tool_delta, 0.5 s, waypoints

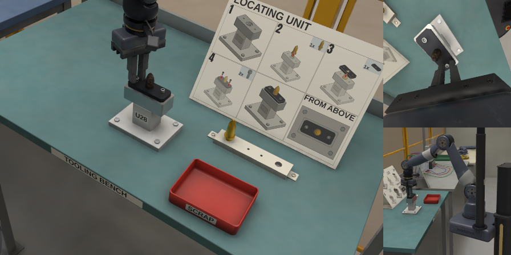R -49 583 811, 0 100 0, -79 0 -62, 15. Base. Camera 723, 9 67 74, 99 -13 0

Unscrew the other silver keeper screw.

R500500500500500637500 B500500500
